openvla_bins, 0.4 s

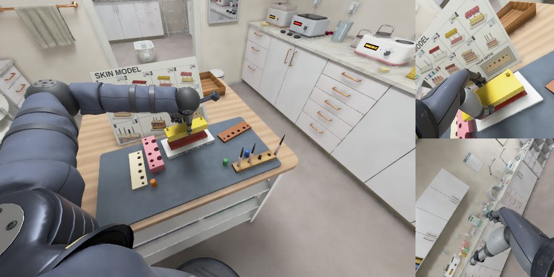R 567 11 36, 59 -59 55, 80 50 -32, 96, tips 15 -12 123, 21 106 124, 4 106 125, -13 107 122, -28 104 102. L -90 -49 664, 1 68 74, 46 65 -60, 48, tips 15 -15 125, 24 -78 126, 6 -78 125, -10 -43 56, -22 -42 51. Base. Head 25 47. Camera 557, 0 -69 -73

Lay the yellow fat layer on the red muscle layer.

128 128 128 128 128 128 255 128 128 128 128 128 128 128 128 128 128 128 128 128 128 128 128 148 148 128 129 129 89 128 128 128 128 128 128 128 128 128 128 128 128 128 128 128 128 128 128 128 128
